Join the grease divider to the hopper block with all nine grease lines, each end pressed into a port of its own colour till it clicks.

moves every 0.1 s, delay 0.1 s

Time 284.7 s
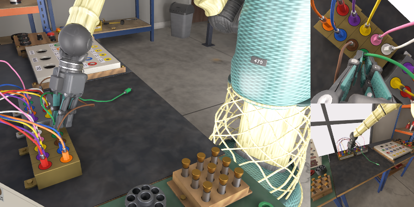C531 R432612413477592469420500561008e481484518

R500513500
R500514500
hold
hold
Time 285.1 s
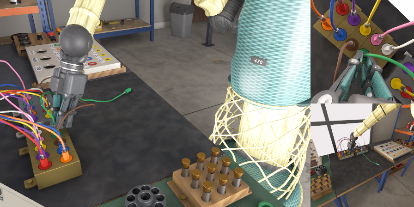C531 R432612413477592469420500560008e481484518

R500506500
R500502500
R500499500
R501498499
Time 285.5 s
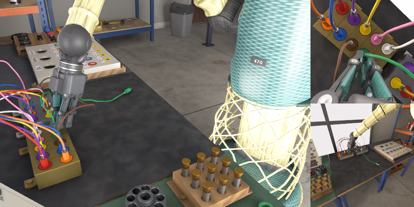C531 R432612413478593471420501560008e481485519

R501497499
hold
hold
R501499500
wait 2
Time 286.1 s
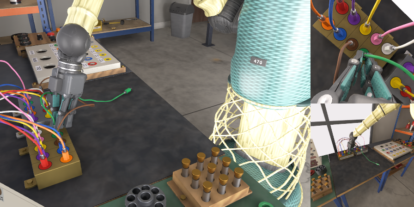C531 R432612413478593471420500561008e481485518

hold
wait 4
R501499500500500500527
hold
R500500500
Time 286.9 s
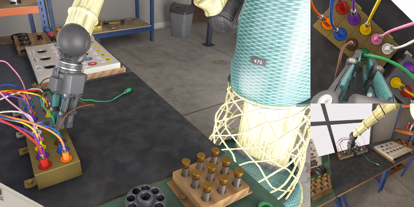C531 R432612413478593471420500561035e481485518

hold
R500498500
R502489501
R503478502
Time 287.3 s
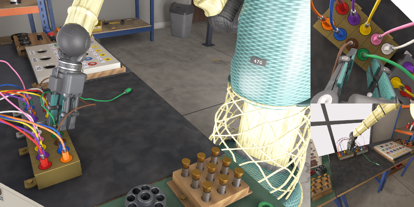C531 R432610413479593471420500561035e481484519

R503466504
R504458505
R504451506e507485527
R505447507
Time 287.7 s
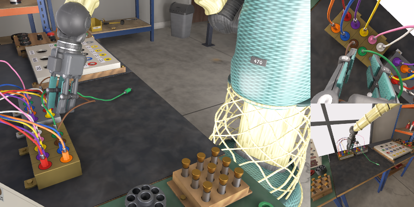C531 R434593415478593471420500561035e485477528

R506446510501500499500
R508451515503501497500
R512464523508501494500
R514478531512501491500e501497517
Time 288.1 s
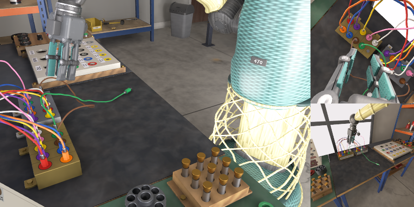C531 R437574421481595474421501561035e489472537

R514490533515501489500
R515497535515501488500
R517500537515501488500
R518501540516501488500e498501508
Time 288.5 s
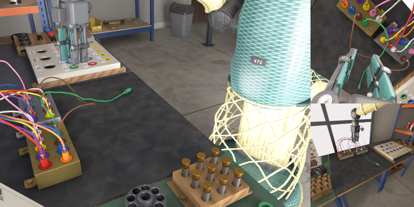C531 R444570437498600496422501562035e490471544

R518501542516501488500
R518503542515501487500
R519503542515501488500
R519505542515500488500e497503506
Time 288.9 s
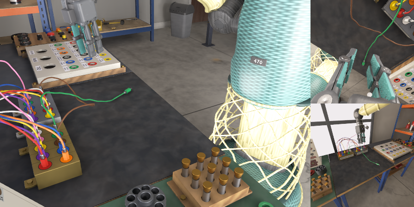C531 R452570456515597517423501564035e489471548

R519509541515500488500e495505506
R518514541515501488500e494506503
R518520541515501488500e492507501
R517525539515501488500e489510498
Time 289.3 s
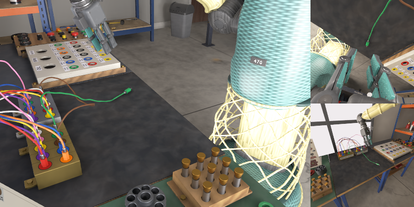C531 R460575473531588536423501564035e487473551

R515532535515501488500e486514492
R513538530514501488500e483518486
R511543525514500489500e480522480
R509544520513500489500e478526475
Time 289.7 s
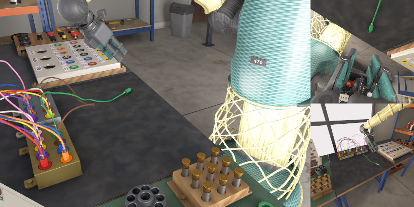C531 R465590486546572552424501565035e480480546

R507545516513500489500e477530470
R505544513513501489500e477533467
R503541508512501490500e479534466
R502535504511500491500e482534468
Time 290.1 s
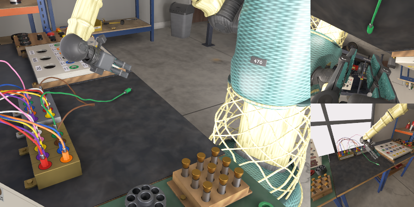C531 R467609492557552564425501566035e470494533

R501528501509499492500
R500521500507500494500
R500514499505500496500
R500509499503500498500
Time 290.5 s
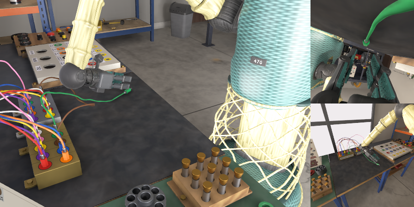C531 R467619492561539569425501566035e466505523

R500504500
R500501500
hold
hold
hold
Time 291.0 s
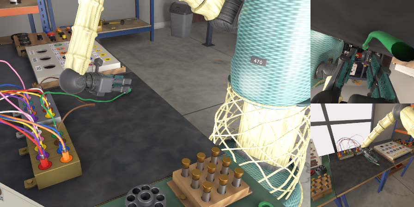C531 R467621492561538570425500566035e465506521

hold
hold
R500500500
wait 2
R500500500500500500484
R501503499500498500500
R502506498500497500500
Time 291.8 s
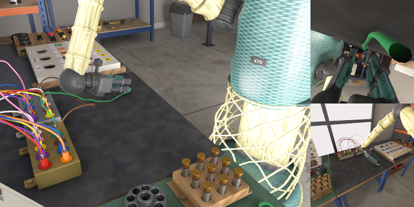C531 R467621492560538570424500565019e465506521

R502509498501497500500
R502510499501497500500
R501508500
R501505500
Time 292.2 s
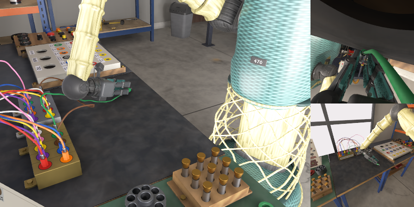C531 R468625492558537573422500562019e465509517

hold
hold
R501501500500500500490
R500501500500500500490
